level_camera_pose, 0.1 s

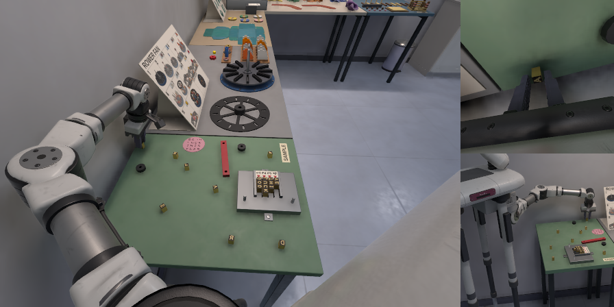R -337 544 586, -24 97 3, -12 0 -99, 23. Base. Camera 574, 0 72 69, 100 0 0
R416636397476597503488500401023 B500500500

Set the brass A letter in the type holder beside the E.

R416637396476597503488500401023
